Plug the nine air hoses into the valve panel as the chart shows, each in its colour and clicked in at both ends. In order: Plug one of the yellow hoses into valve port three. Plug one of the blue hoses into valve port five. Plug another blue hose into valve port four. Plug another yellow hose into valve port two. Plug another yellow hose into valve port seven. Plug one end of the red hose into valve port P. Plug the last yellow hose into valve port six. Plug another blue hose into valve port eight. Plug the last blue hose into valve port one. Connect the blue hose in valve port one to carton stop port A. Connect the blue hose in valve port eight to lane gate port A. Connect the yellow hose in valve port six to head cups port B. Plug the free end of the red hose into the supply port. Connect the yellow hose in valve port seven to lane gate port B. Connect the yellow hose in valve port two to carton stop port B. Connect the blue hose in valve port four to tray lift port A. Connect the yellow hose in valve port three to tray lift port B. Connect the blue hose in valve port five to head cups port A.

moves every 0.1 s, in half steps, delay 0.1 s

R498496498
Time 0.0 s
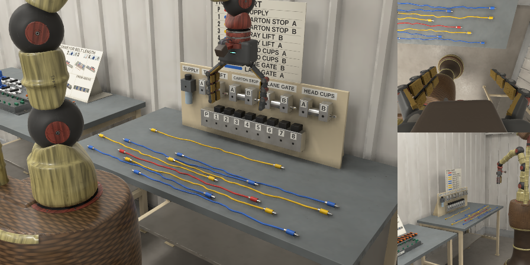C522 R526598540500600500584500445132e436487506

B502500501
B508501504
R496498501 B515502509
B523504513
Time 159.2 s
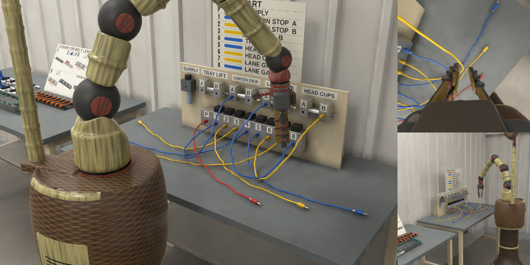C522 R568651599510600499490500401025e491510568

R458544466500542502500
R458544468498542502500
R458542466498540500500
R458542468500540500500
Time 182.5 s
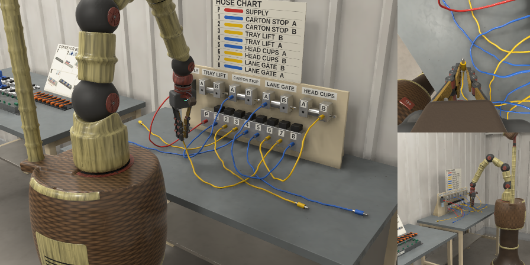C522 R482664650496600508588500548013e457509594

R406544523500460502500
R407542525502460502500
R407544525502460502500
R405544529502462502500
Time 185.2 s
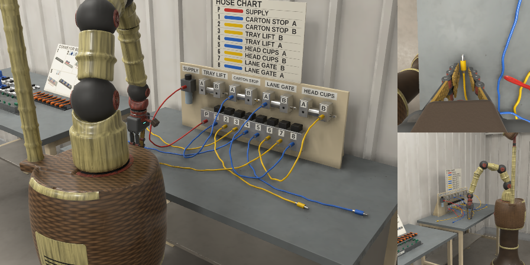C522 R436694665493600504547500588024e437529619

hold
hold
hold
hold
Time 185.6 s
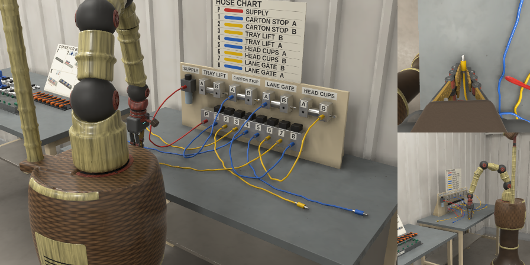C522 R435694665493600503546501589014e437530619

hold
R504496499
R506478497
R513454492
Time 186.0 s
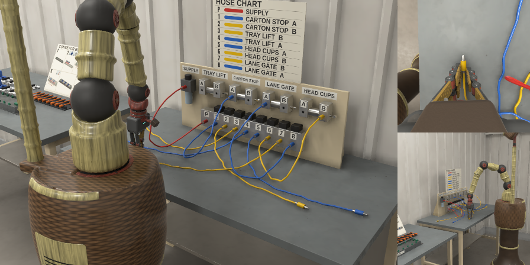C522 R436694665493600504546500589013e437530619

R536434474502508502500
R563432453500520502500
R585440438500530500500
R595450434498536500500
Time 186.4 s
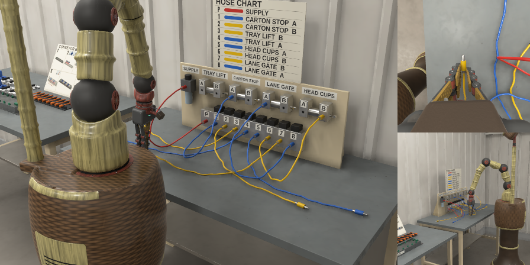C522 R444682659492600506554500584013e441521611

R597458434498540498500
R597462436498540498500
R597460434498540498500
R599458434498540498500
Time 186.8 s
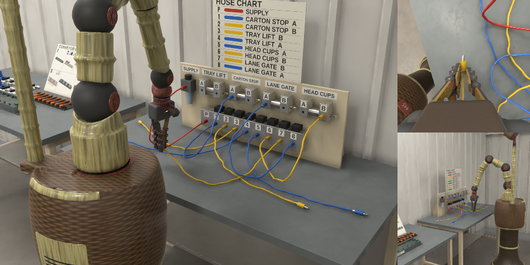C522 R464674647493599508574500567013e450513598

R599458434498540498500
R601460433498540498500
R601460435498540498500
R602458439500540498500
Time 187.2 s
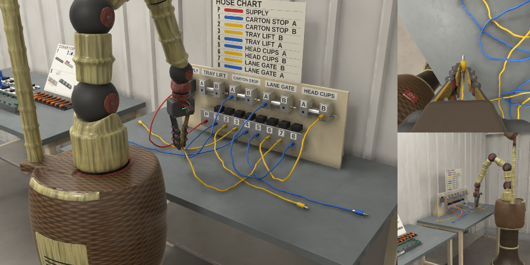C522 R483666634495599509589500545013e457507586

R602458441498542498500
R604458443498542498500
R608460450498540498500
R611460458498540498500
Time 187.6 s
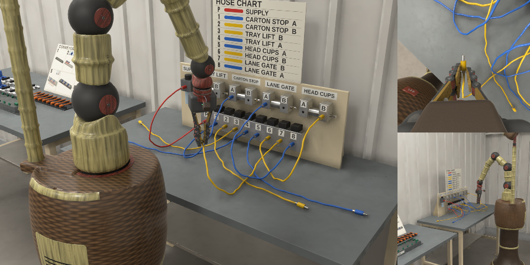C522 R503658623497599510598501518013e463503576

R615458470498540498500
R615458482498540498500
R614458504498540498500
R611458525498540498500
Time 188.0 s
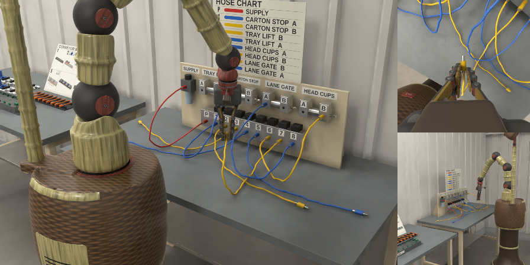C522 R526650618500600510600501491013e470502571

R605458546500540498500
R597458562499540496500
R590458571499540496500
R585460576502540498500
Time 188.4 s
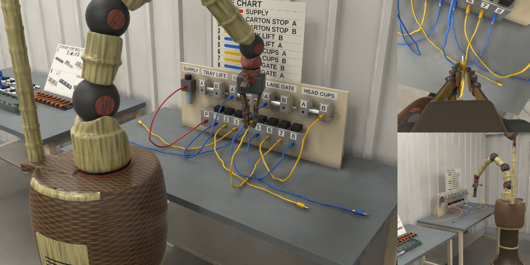C522 R545644626502600509594501467013e478505575

R582466580502538498500
R578476581502534498500
R569502578502524498500
R558524572502512498500
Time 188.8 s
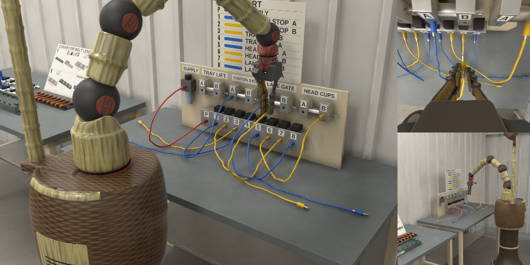C522 R564637644505600507581500442013e487513584

R541526554502504498500
R528510538
R511498517
hold
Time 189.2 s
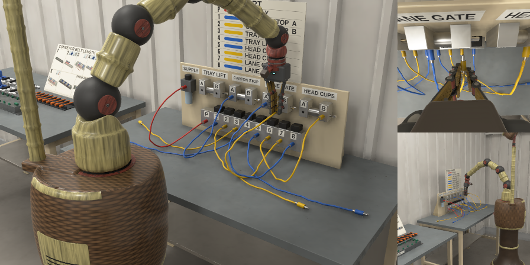C522 R572642655505600507579500439013e494522591

hold
hold
hold
hold
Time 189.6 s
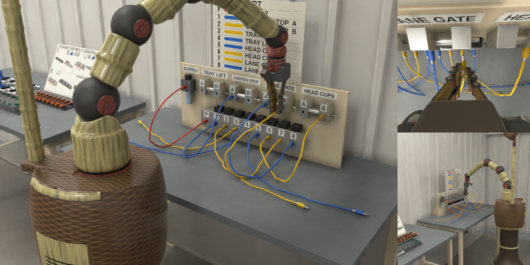C522 R572642654506600508579500439013e495523592

hold
R494496501
hold
hold
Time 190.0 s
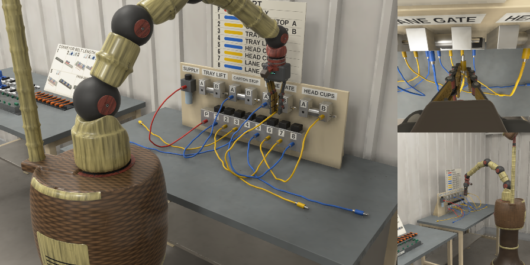C522 R572642655506600508579500439013e495523592

hold
R501494504
R506494509502500500500
R508494515
R510496515
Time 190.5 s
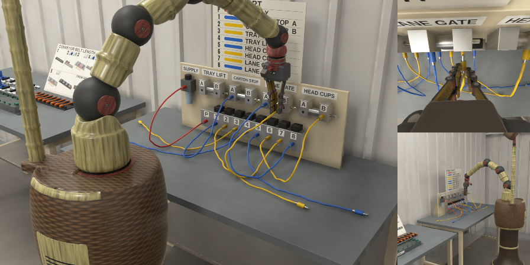C522 R573641656506600508579500439013e495523592

R508494513
R508492515
R511490517
R513488520
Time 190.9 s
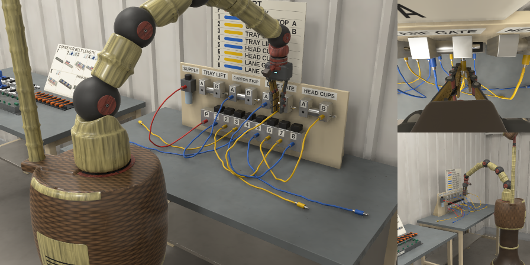C522 R574642658505600507579501439013e497526594

R513488518
R513488518
R513488518
R508488513
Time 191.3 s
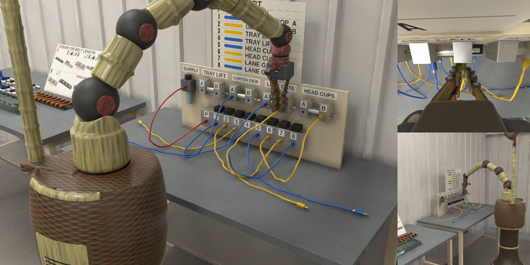C522 R576642660504600507579501439013e499529596

R501490504
R495492497
R495492495
hold
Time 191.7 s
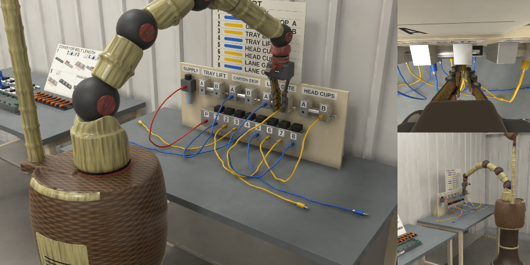C522 R576642660505600508579501439013e498528596

R495492497
hold
hold
R495492497502500498512
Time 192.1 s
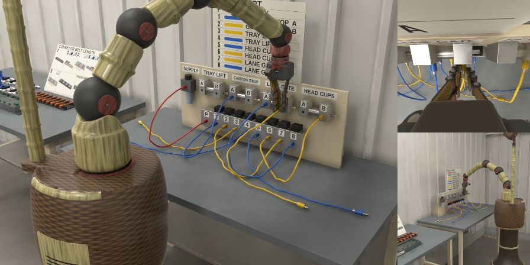C522 R576642660506600508579501439013e497527595

hold
hold
hold
hold
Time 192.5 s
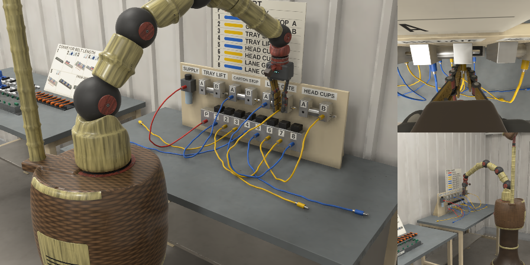C522 R576642660506599509579500439015e497527595

hold
hold
hold
R493488493
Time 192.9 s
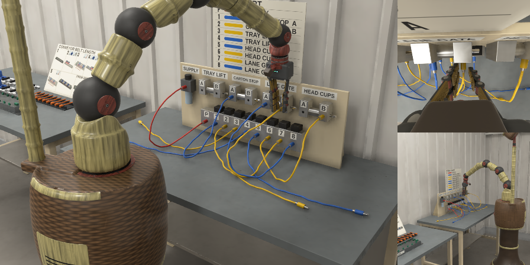C522 R576641660506599509579500439025e497526595

R483472482
R473460460500504500500
R463462431500508500500
R466472414500518500500
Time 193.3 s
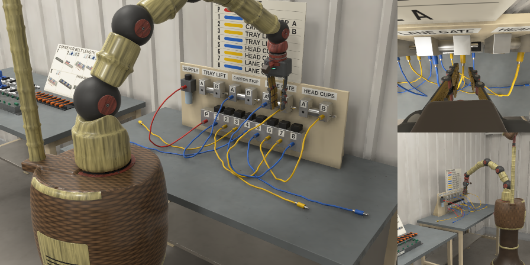C522 R573637655507599509578500438025e494522592

R480486412500528502500
R495502420498536502500
R504510424498540502500
R506512426498540500500
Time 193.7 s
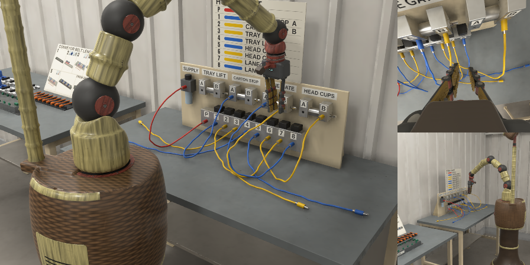C522 R570635640508599508567501426025e489514582

R508512424498540500500
R506512424498540500500
R508512424498540500500
R508514426498538500500
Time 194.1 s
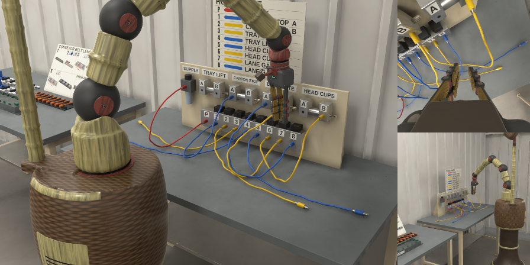C522 R572639624509599505541501409025e490512577

R511518427498538500500
R511522427500540500500
R511524429500540500500
R511524427500540500500
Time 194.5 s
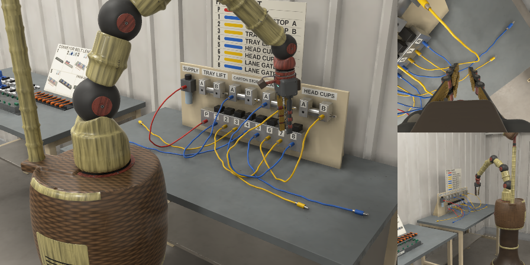C522 R575643609509600502514501401025e491512572

R511526429498540500500
R509528430498538500500
R509528432498538498500
R509532432500540498500
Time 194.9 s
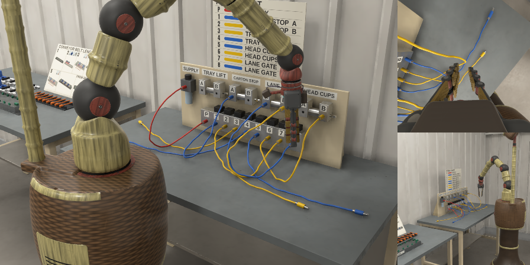C522 R578649595509600499487500401025e495514567

R510536436500540500500
R507546442500540500500
R507554454498538500500
R504562463498538500500
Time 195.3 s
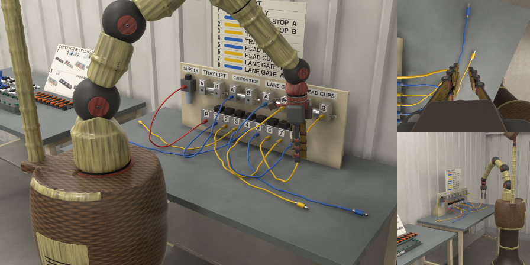C522 R580658583508600497460500408025e500517563

R503566469500538500500
R503566469500538498500
R501564467500534498500
R501554469500524498500
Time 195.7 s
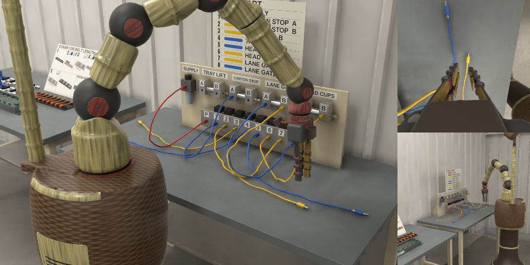C522 R581672576506600494438499422025e507525562

R502540471500512498500
R503522479500504498500
hold
hold
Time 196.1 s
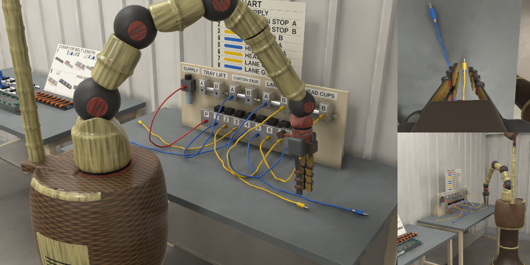C522 R582680572506600494431500428025e511531560

hold
hold
R492506503
R489518506
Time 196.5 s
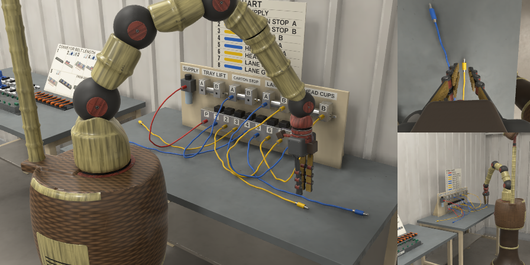C522 R582680572506600494431500427025e511531560

R485534508500502500500
R485544508
R487548506500502500500
R492542501
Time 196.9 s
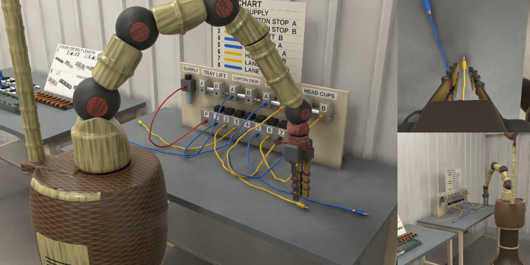C522 R580688574506600493431499428025e513535562

R500528500
R498520498
hold
R495502497500502500475
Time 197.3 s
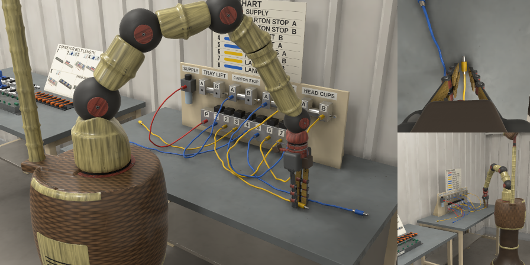C522 R580694574506600494430500428025e516540563

hold
R496502499500500500500
hold
hold
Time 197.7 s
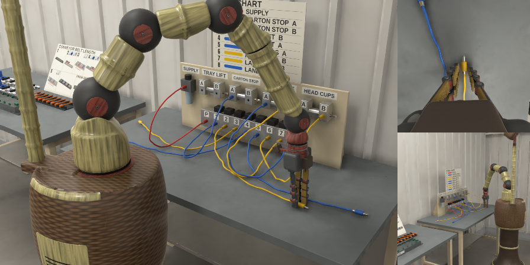C522 R580694574506600494430500429021e516540563

hold
hold
hold
R493498497
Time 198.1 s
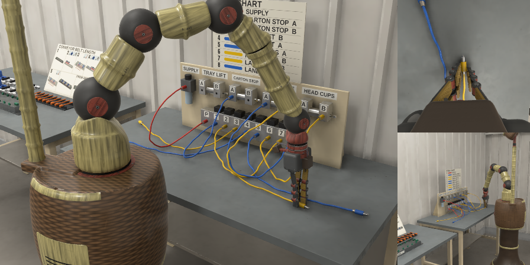C522 R580694574507600494430500428013e516540563

R492480499
R488456502
R481420509500492500500
R470398515500482500500
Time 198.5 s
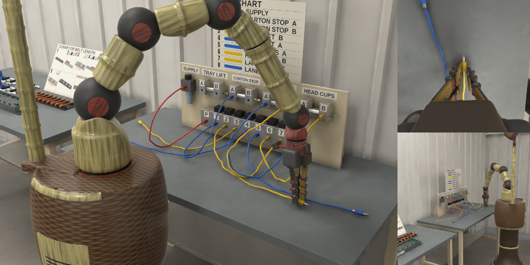C522 R579689574507600494430500428013e514537563

R463388522500472500500
R454392528500466502500
R438416540498462502500
R419440551498460502500
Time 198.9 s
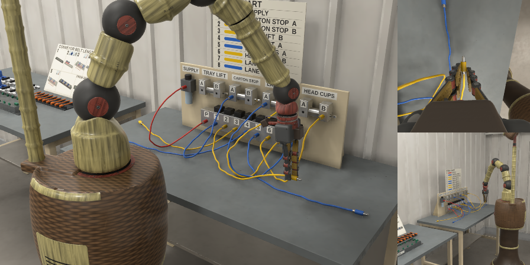C522 R571668579508600495446501416013e502521562

R406460559498460502500
R403464562500460502500
R400468560502460502500
R403468562502460502500
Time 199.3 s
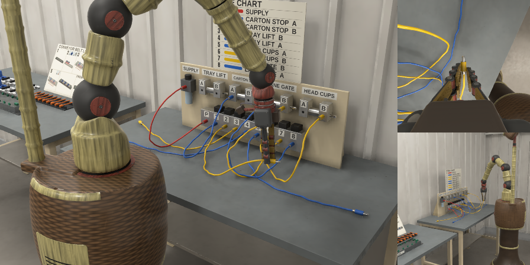C522 R553660591510599496471499404013e488511566

R403468562500462502500
R405468566500462502500
R406470570500460502500
R408468573500460502500
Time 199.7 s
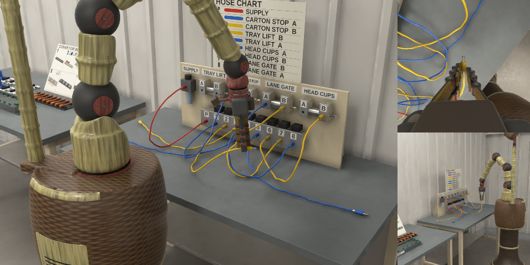C522 R534655603510599499497499400013e474504569

R413468579500460502500
R422468583503462504500
R436468593503462504500
R453468601502460502500
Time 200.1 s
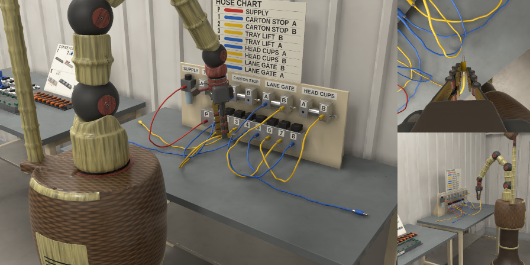C522 R518649619510599501523499403013e463500572

R481470608500460502500
R505470611502460502500
R529468609502462502500
R541468605502460502500
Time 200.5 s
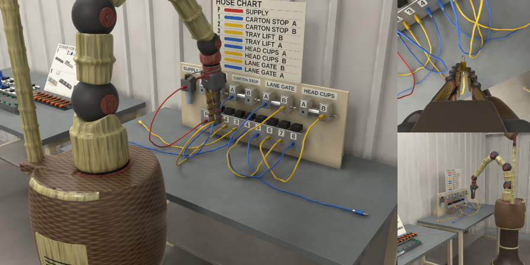C522 R515643641509600504549499413013e461501579

R551468601502460502500
R554470599502462500500
R558478596502464498500
R561490590502468498500
